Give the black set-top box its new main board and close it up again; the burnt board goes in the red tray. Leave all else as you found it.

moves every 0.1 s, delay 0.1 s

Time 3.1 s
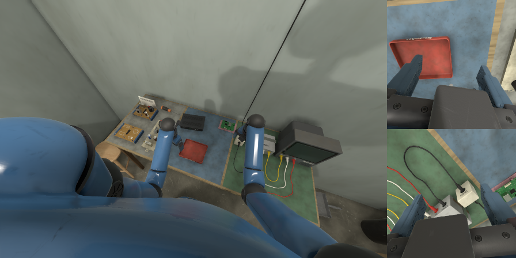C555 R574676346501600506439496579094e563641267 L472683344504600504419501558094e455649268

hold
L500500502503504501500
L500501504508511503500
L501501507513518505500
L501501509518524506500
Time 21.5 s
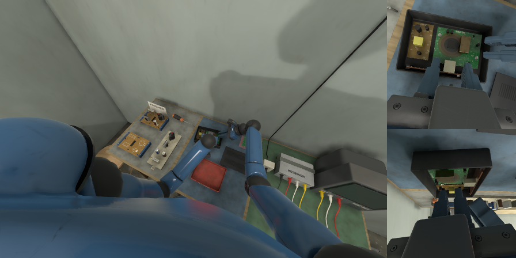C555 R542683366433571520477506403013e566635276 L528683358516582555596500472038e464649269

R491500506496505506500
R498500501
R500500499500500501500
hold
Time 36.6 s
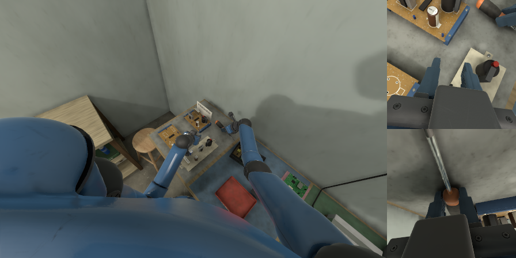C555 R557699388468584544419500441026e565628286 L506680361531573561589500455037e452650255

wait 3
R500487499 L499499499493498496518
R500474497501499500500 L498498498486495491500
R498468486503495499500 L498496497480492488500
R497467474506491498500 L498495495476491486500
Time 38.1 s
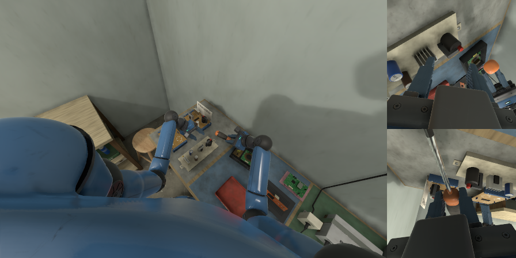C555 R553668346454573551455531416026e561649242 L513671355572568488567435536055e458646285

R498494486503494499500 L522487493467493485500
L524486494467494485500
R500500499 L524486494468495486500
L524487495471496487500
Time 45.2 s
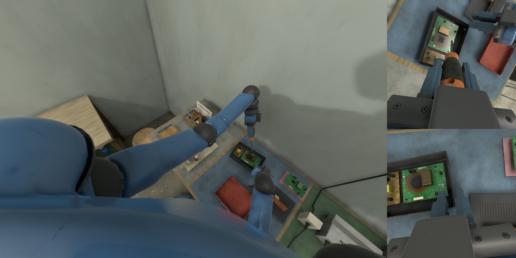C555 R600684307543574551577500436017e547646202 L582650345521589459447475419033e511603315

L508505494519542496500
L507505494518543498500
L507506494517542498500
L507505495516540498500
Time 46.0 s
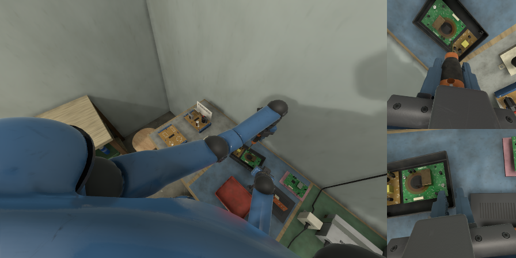C555 R599684307543575551577500436017e547646202 L588655340500600497401501516033e520604301

hold
hold
L499500500500500500500
hold
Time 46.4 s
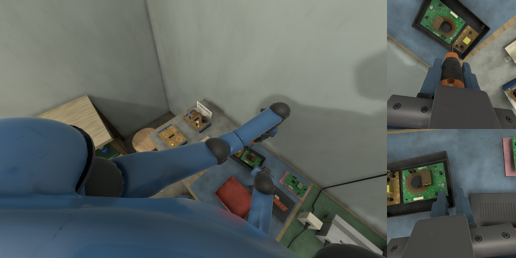C555 R599684307543575551577500436017e547646202 L589655340500600500403500524033e521605299

L500499500
R502503503 L501503500
R506509507 L501509501
R508513509 L501513502500500499500
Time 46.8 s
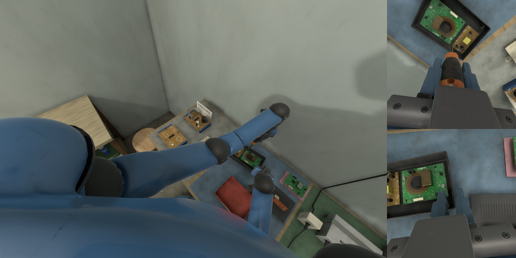C555 R600685308543575551577500436017e548646203 L589656340500600500403500525033e521605299

R506513507501500500500 L500514502
R503511505 L500511501
R501510502
R500507500
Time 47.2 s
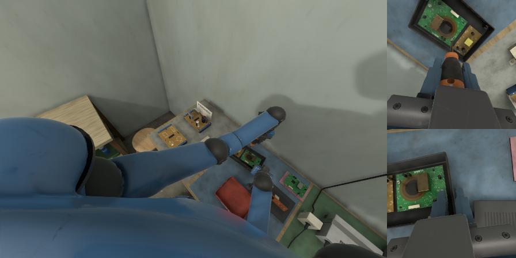C555 R603692311543574552577501436017e548647206 L589662341500600500403500525033e520606299

L500499500
hold
hold
R500500500500500500483
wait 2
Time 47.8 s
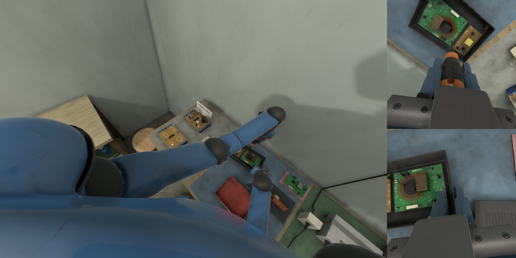C555 R603692311543574552577501436017e548647206 L589662341500600500403500525033e520606299

hold
hold
hold
hold
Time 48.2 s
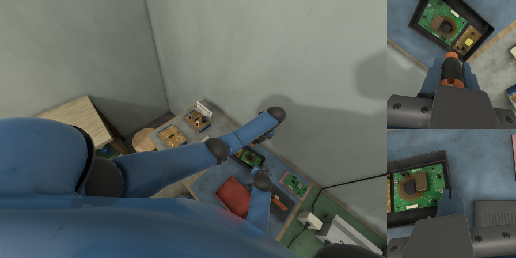C555 R603692311543574552577501436002e548647206 L589661341500600500403500525033e520606299

hold
L500501500
L500504499
L500506499
L500507500500497501500
L500504500500477500500
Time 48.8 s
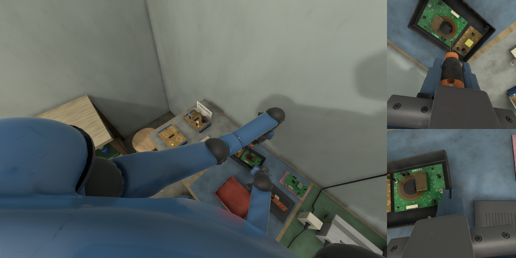C555 R603692311543574552577501436002e548647206 L589664341500600500403500524033e521605300

L499503500500455500500
L498503500500446500500
L498503500500444500500
L499504500500443500500
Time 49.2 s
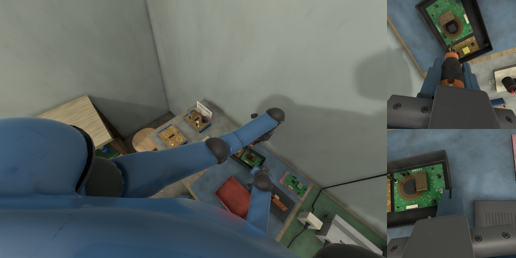C555 R603692311543574552577501436002e548647207 L589664341500600500405500469033e521605300

L499503500500444500500
L499502499500444500500
L499502499500444500500
L499502499500444501500
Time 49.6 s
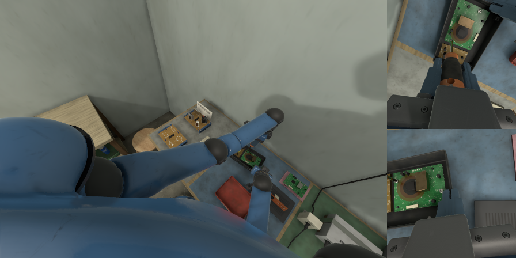C555 R603692311543574552577501436002e548647206 L589664340500600500461500408033e520606299

L500502499500444501500
L500502499500444500500
L499502499500443500500
L500502500500444500500
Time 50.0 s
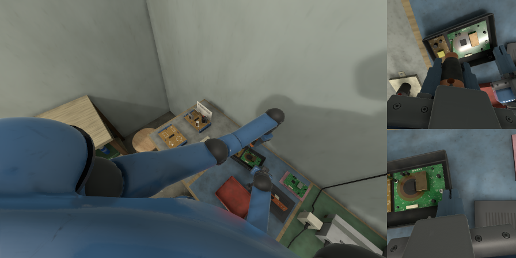C555 R603692311543574552577501436002e548647206 L589664340500600500553500415033e520607299

L500502500500444501500
L500502500500444501500
L500502500501444500500
L500502500501444500500
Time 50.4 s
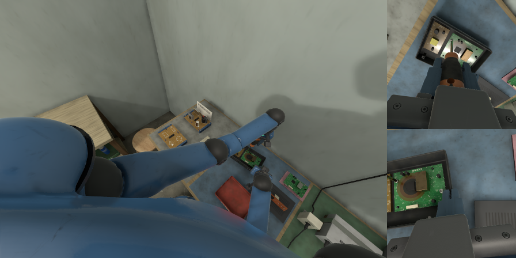C555 R603692311543574552577501436002e548647206 L589664340500600499599500485033e520606299

L500502500500444501500
L500502501500443501500
L500502501500443500500
L500502501500444500500
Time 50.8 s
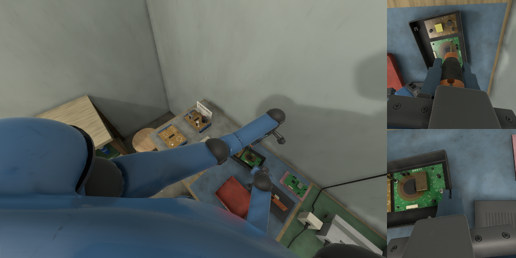C555 R603692311543574552577501436002e548647206 L590664340500600500576500565033e521605299

L500502501500448501500
L500498500500468501500
L499494500501493500500
L499494499500522500500
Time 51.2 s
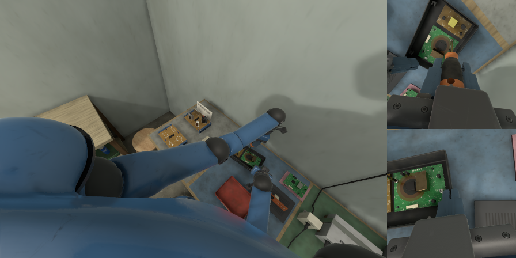C555 R603692311543574552577501436002e548647206 L590663340500600500527500596033e521605299

L499497499500544500500
L499499499500553500500
L499500499500555500500
L499499500500556500500
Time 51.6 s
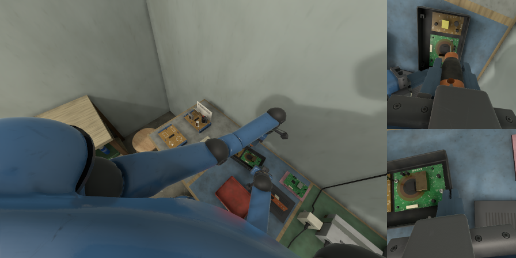C555 R603692311543574552577501436002e548647206 L589662340500600500573500568033e521606299

L499499500500556500500
L499499500500555500500
L499500500500555500500
L499500500500556500500
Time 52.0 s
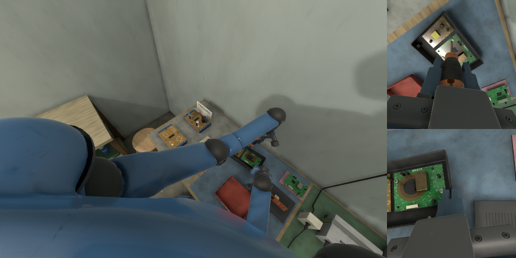C555 R603692311543574552577501436002e548647206 L589662340500600500599500489033e520606299

L499500500500556500500
L499499501500556500500
L499499501500555500500
L499499501500555500500
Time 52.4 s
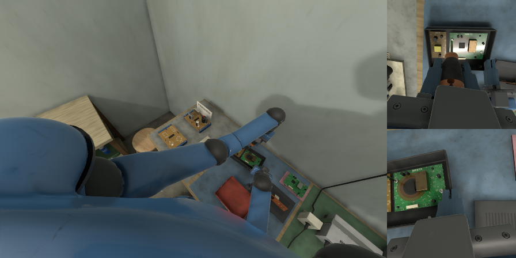C555 R603692311543574552577501436002e548647206 L589662340500600500557500418033e520606299

L500500500500556500500
L500500500501556500500
L500499501501555500500
L500499501500555500500
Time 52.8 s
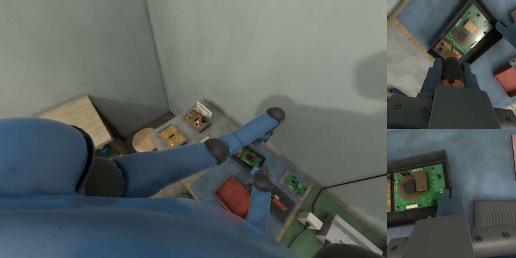C555 R603692311543574552577501436002e548647206 L589662340500600500475500403033e520606299

L501499501500556500500
L501499500500556500500
L501499500500556500500
L501499500500555500500
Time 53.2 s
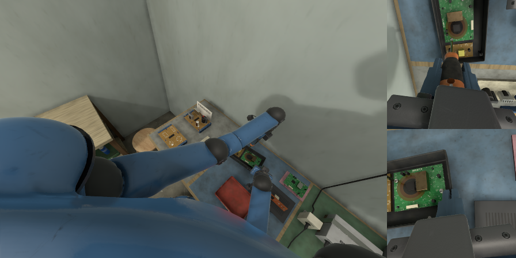C555 R603692311543574552577501436002e548647206 L589662341500600500410500455033e521606299

L501500500500551500500
L500504500500532500500
L500507500500507500500
L499505500500478500500
